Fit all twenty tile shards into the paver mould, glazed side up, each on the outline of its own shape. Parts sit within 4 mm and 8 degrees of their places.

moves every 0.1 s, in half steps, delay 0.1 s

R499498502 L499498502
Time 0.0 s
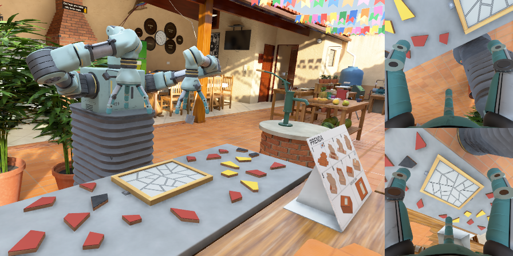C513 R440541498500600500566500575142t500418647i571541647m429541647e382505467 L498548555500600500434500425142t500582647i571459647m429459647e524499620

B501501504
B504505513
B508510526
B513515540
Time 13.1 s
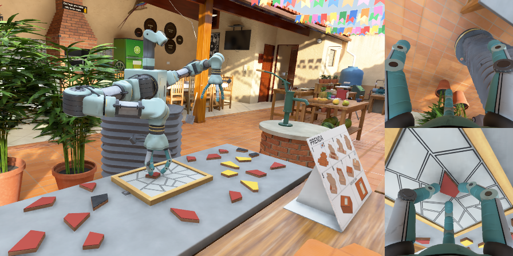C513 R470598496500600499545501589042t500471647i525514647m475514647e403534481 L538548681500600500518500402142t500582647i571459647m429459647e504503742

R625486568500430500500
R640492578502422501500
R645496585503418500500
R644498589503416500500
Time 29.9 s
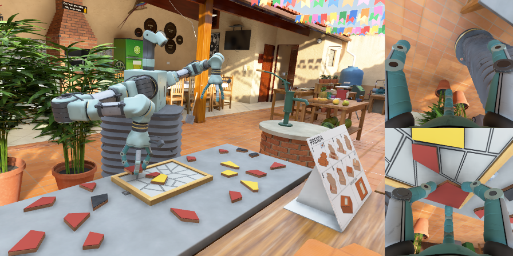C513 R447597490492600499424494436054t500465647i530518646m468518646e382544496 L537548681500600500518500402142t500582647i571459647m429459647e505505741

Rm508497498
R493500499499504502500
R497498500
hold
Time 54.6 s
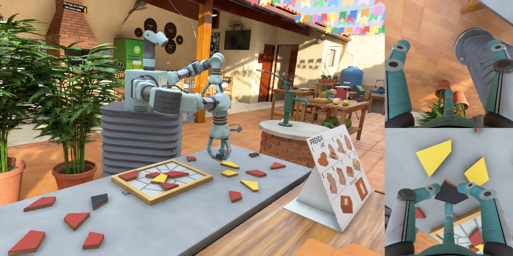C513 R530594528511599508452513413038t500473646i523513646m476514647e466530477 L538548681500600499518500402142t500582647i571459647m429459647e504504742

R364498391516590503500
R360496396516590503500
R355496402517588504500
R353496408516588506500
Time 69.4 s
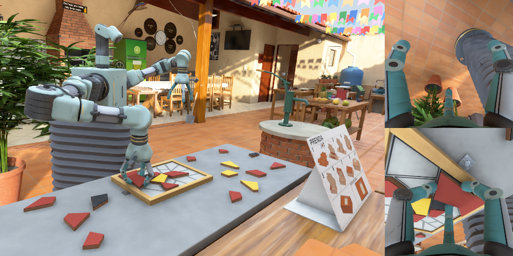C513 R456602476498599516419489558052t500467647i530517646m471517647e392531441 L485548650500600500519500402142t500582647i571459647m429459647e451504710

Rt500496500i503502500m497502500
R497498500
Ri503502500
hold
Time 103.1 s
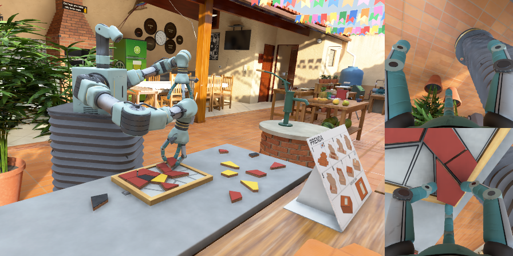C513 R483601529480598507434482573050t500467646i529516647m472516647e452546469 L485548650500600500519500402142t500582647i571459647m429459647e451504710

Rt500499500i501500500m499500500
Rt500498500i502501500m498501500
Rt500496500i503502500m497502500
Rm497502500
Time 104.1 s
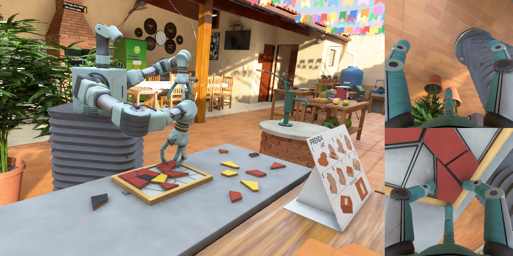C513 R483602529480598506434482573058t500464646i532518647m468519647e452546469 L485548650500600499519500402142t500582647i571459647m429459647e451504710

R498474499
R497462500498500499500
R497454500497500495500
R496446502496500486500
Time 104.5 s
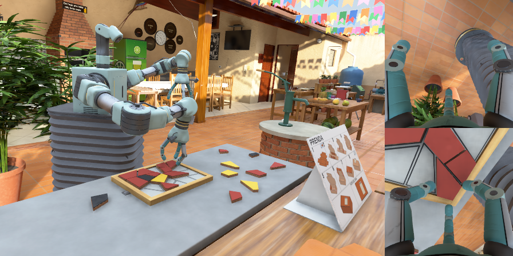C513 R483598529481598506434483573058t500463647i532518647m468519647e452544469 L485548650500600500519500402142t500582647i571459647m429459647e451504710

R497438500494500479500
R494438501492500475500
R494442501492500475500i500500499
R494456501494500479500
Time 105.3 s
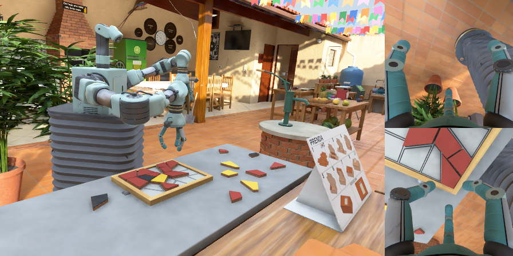C513 R483585529499600500432500573058t500463647i532518646m468519647e452536467 L485548650500600499519500402142t500582647i571459647m429459647e451504710

hold
hold
hold
B504503500
B511510500
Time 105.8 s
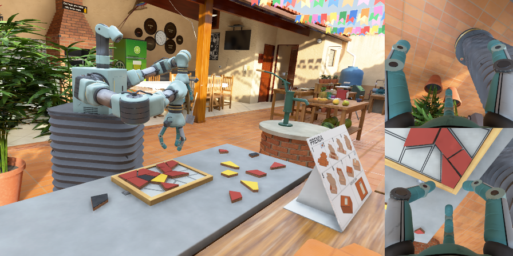C513 R483585529500600500432500573058t500463647i532518646m468519647e452536467 L485548650500600500519500402142t500582647i571459647m429459647e452504711

B520517500
B528524500
B536530500
B542536500
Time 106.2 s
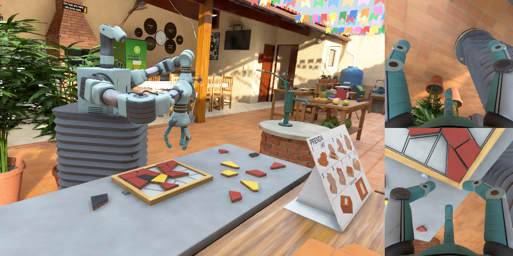C513 R492585536500600500432500573058t500463647i532518646m468519647e464536476 L495548657500600500519500402142t500582647i571459647m429459647e463504719

B546540499
B549543499
B552545500
B553545500
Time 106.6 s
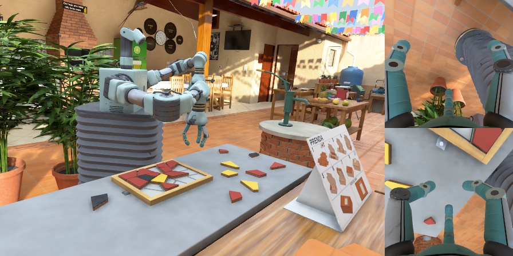C513 R513585551500600500432500574058t500463647i532518646m468519647e485536492 L516548672500600500518500402142t500582647i571459647m429459647e485504735

B553545500
B551544500
B547541500
B543537500
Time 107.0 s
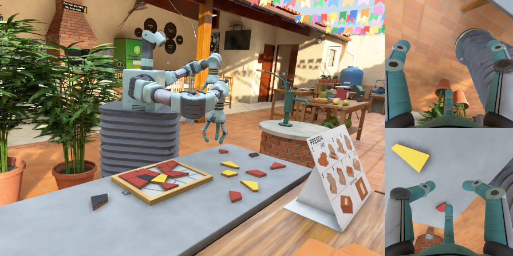C513 R537585569500600499432500574058t500463647i532518646m468519647e508536508 L540548690500600499518499402142t500582647i571459647m429459647e508504752

B537532500
B531526500
B523519499
B515513500
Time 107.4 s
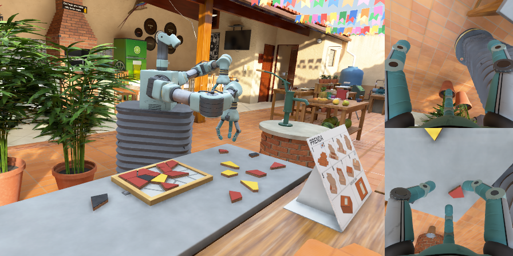C513 R553585580500600499432500574058t500463647i532518646m468519647e522535518 L555548702500600499519499402142t500582647i571459647m429459647e522503762

hold
hold
hold
hold
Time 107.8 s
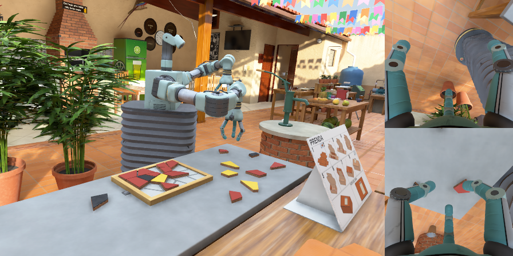C513 R555585582500600500432500574058t500463647i532518646m468519647e523536520 L557548703500600499518499402142t500582647i571459647m429459647e523503763

hold
hold
hold
hold
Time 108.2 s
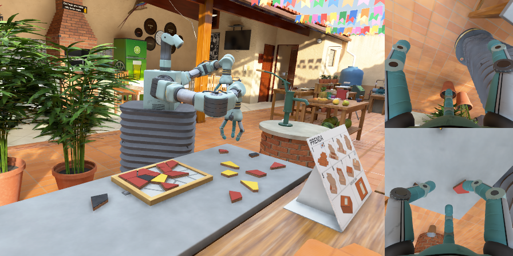C513 R555585582500600500432500574058t500463647i532518646m468519647e524536520 L558548703500600499518500402142t500582647i571459647m429459647e524504763

hold
hold
hold
hold
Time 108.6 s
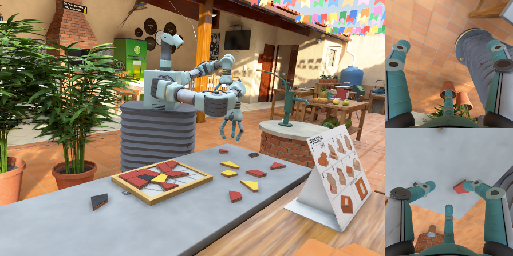C513 R555585582500600500432500574058t500463647i532518646m468519647e524536520 L557548703500600500518500402142t500582647i571459647m429459647e523504763

R509502502500488500500t500503500i498499500m503498500
R520506504500474500500t500505500i496498500m504497500
R542516509500444500500m504497500
R564526514500418500500t500504500i496498500m504498500
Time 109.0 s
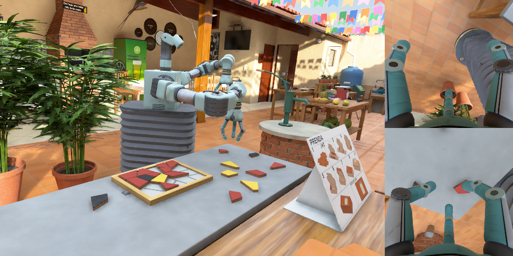C513 R557586582500600500427500568052t500467646i530517646m470517647e525535521 L557548703500600499518500402142t500582647i571459647m429459647e524504763

R584534518500396500500t500501500i499500500m501500500
R594538519501384498500t500504499i495498499m505497498
R597540521501378498500t500501500i498499500m502499500
R597540521501378498500t500503499i497498499m504498499
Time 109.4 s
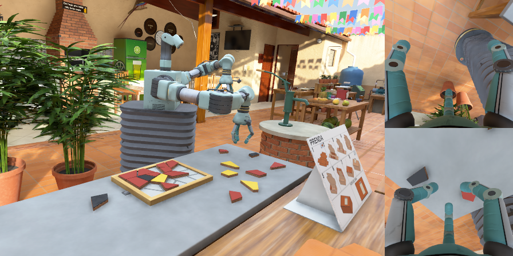C513 R570591585499600500402499518045t500470646i527516646m474515646e531533528 L558548703500600500518500402142t500582647i571459647m429459647e524504763

R591536519501384498500t500499501i500500501m500500501
R582532517501394498500
R563524511501416498500
R545516509500442497500
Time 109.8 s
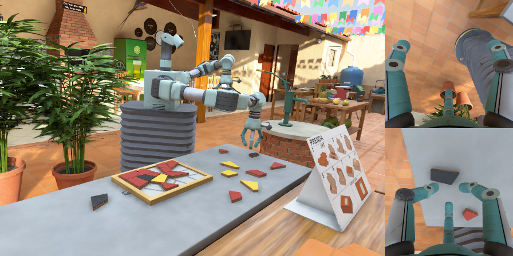C513 R585598588499600500410499456044t500470647i526515647m475515646e538532537 L558548703500600500518500402142t500582647i571459647m429459647e523504763

R523508504500468497500
hold
R501500498500494500500
R498498499500498500500
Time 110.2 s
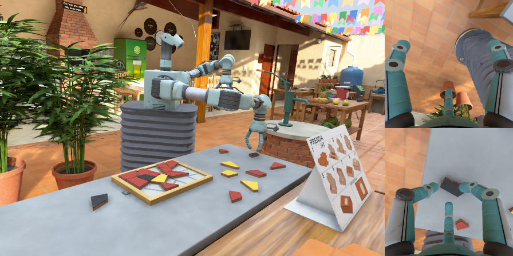C513 R590600589500600500420500439044t500470647i526515647m474515647e539532540 L557548703500600499518499402142t500582647i571459647m429459647e523504763

hold
hold
R498518499
R497536497501502498500
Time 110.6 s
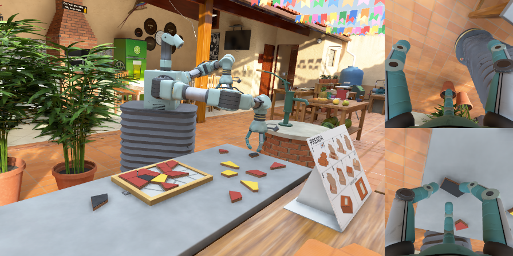C513 R590600589500600500421500439044t500470647i526515647m474515647e540532540 L558548703500600499518499402142t500582647i571459647m429459647e523504763

R497544497
R497536497t500505500i496498500m504498500
Rt500506500i495497500
R497508500t500506500m504497500
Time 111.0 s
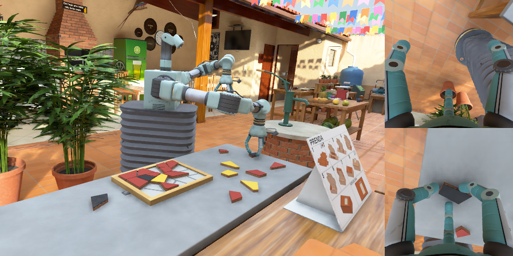C513 R590607589500600500420500440038t500473647i524514647m477514647e539536540 L558548703500600499518500402142t500582647i571459647m429459647e523504763

Rt500506500i495497500m504497500
Rt500506500i495497500m504497500
Rt500501500i499499500m505498500
Rt500503498i496498498m505498498
Rt500506497i492496496m508496496
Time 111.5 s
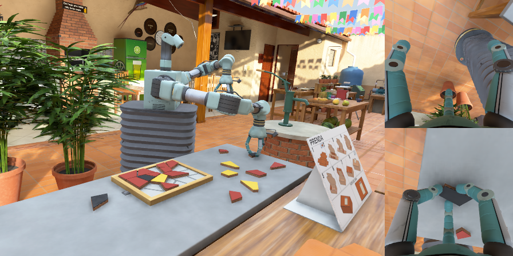C513 R590607589500600500420501440031t500477647i521512647m479511647e539537540 L557548703500600499518499402142t500582647i571459647m429459647e523504763

R498496499t500505498i493497497m506497497
R498482499
R495468496
R486454488500506500500i493497497
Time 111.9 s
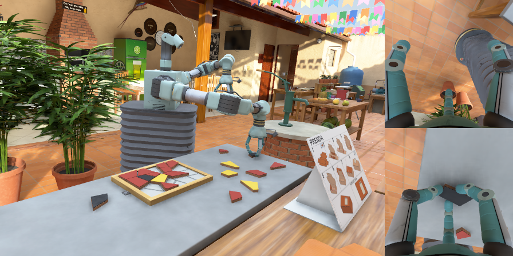C513 R590606589500600500420500439029t500479646i520512647m480511647e539536540 L558548703500600499518500402142t500582647i571459647m429459647e523504763

R472448474499516502500m506497497
R448444446497534503500
R423448420496550505500m507497497
R403458398495564506500t500504498
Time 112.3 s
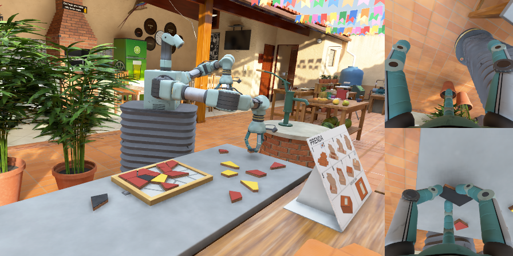C513 R585598584499600500414499448029t500479646i520512646m480511646e534531532 L558548703500600499518499402142t500582647i571459647m429459647e523504763

R389472389495570506500i493497497
R383486384494574508500
R383494384494574508500
R384498383492574506500
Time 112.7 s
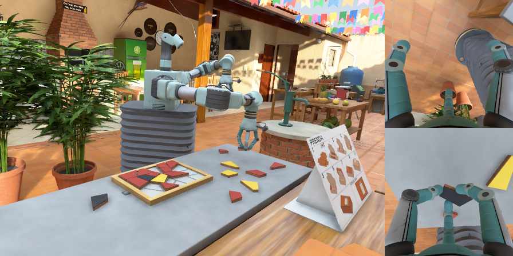C513 R567594566496600498401496485029t500479646i520512646m480511646e519530515 L557548703500600499518499402142t500582647i571459647m429459647e523504763

R384498383492574506500
R382498383491576505500
R383498384489576507500
R383498384488574505500
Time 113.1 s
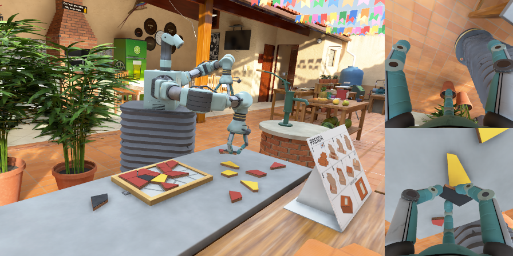C513 R549594547492600496404493527029t500479646i520512646m480511646e497530502 L557548703500600499518500402142t500582647i571459647m429459647e523504763

R383496384488574505500
R383496384486574504500m508498497
R383498384485574503500
R383498384485574503500
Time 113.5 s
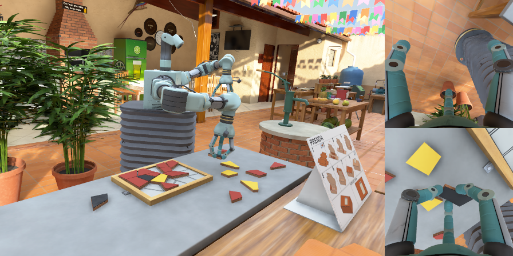C513 R530594528487599494424494565029t500479646i520512646m480511646e474530495 L557548703500600500518500402142t500582647i571459647m429459647e524504763

R383498384485574503500
R385496385485574503500
R385498385483574502500
R385498385480572502500
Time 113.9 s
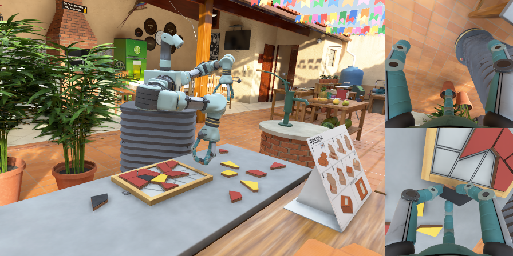C513 R511594509483598492457499590029t500479646i520512646m480511646e451528495 L557548703500600500518500402142t500582647i571459647m429459647e524504763

R385500385480572502500
R391502391482568500500e405496520
R402504402483562502500
R424506426487546500500
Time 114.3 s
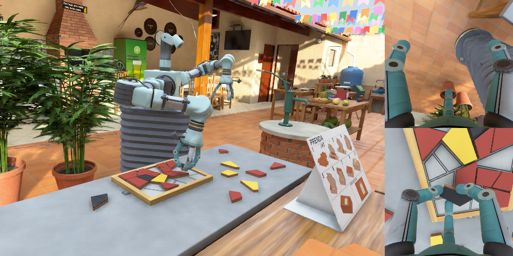C513 R492595490478597490496509599029t500479646i520512646m480511646e434527498 L557548703500600500518500402142t500582647i571459647m429459647e524504763

R446506449490532499500
R471504473493518499500t500503499i492497497
R486500488
hold
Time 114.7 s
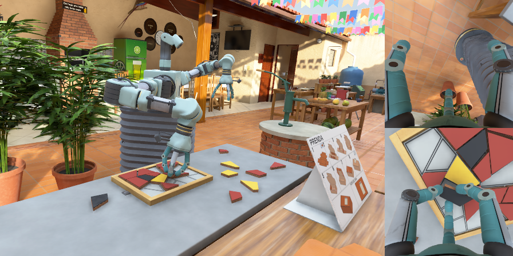C513 R484596482477597489514514598029t500479646i520512646m480511646e429526500 L557548703500600500518500402142t500582647i571459647m429459647e524504763

hold
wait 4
R499496504
hold
hold
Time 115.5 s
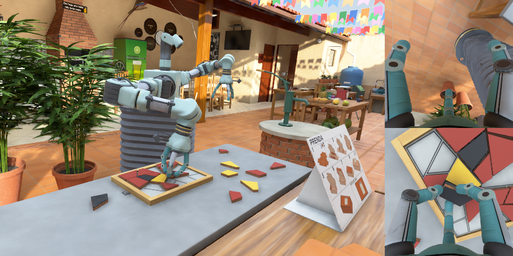C513 R484596482477597489515515598029t500479646i520512646m480511646e429526500 L557548703500600500518500402142t500582647i571459647m429459647e524504763

hold
R498506499502500501500i492498497
R500514497t500502500i493499498m507498498
R500522497m506498498
R498524499t500501500i494499498
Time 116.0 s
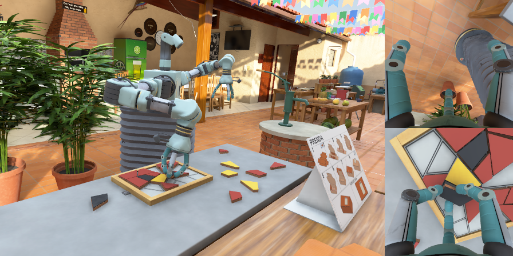C513 R484597482476596489515514598029t500479646i520512646m480512646e430527500 L557548703500600500518500402142t500582647i571459647m429459647e524504763

R499520502
R499516502i496499499m504499499
Rt500501500i499500500m502500500
Rt500499500i501500500m499500500
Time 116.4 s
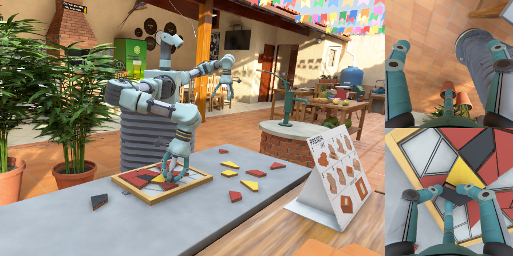C513 R484601481476596490515514598030t500478647i520512647m479512647e430527499 L557548703500600500518500402142t500582647i571459647m429459647e524504763

Rt500498500i502501500m498501500
Rt500496500i503502500m497502500
Rt500496500i503503500m497502500
Ri503502500m498501500
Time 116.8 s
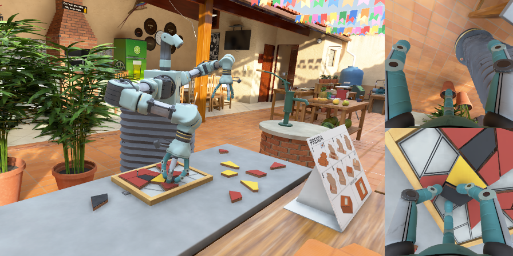C513 R484602481476596490515514598035t500476647i522513646m477513647e431527499 L557548703500600500518500402142t500582647i571459647m429459647e524504763

Ri503502500
R499494502
R499484502
R500472503t500499500i499499500
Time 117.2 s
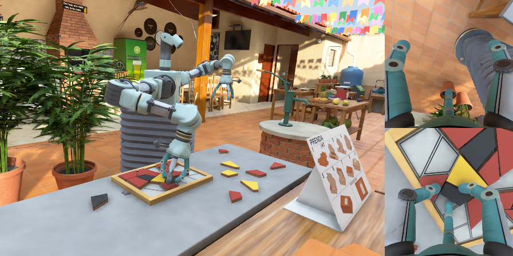C513 R484601481476596490515514598040t500473647i525515646m476513647e430527499 L557548703500600500518500402142t500582647i571459647m429459647e524504763

R511464509500498500500
R530464520501496498500t500495500i502500500m497502500
R563474540503494497500t500492500i506503500m494504500
R596484557504492495500
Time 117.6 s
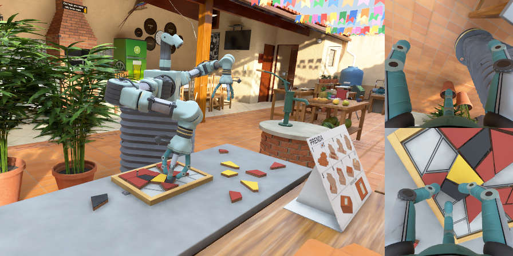C513 R487597483476597490513514598042t500471647i525515647m475514647e433526499 L557548703500600500518500402142t500582647i571459647m429459647e524504763

R624492573505490494500
R638496581508488494500
R644496586506488492500
R644496586506488492500
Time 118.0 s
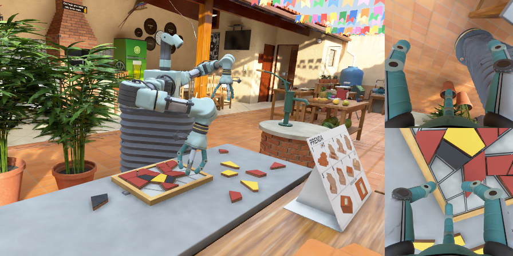C513 R507596494480598491508510599054t500465647i530518647m470517647e451528495 L558548703500600500518500402142t500582647i571459647m429459647e524504763

R646496588506488492500
R646496588506488492500e647508508
R646498588505486491500e648504519
R646496588505486491500
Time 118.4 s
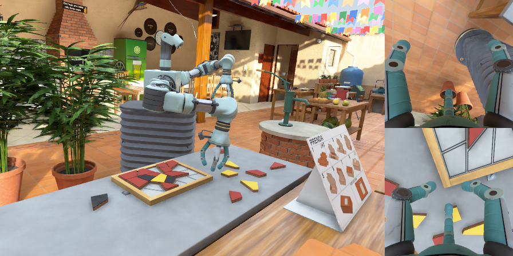C513 R531596508484599494502507600054t500465647i530518647m470517647e475530495 L557548703500600500518500402142t500582647i571459647m429459647e524503763

R645496585505488491500
R647496586505488491500
R646496588505488491500
R646496588505486491500
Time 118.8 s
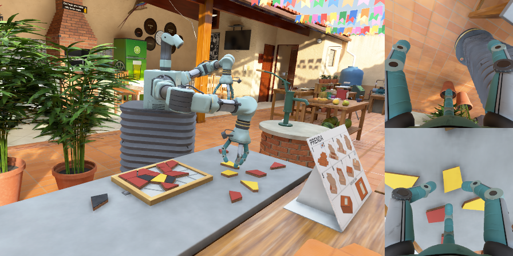C513 R555596521489599495495504600054t500465647i530518647m470517647e498530502 L558548703500600500518500402142t500582647i571459647m429459647e524504763

R644498586505486491500
R644498586505488491500
R644500586505488491500
R644502586503488490500
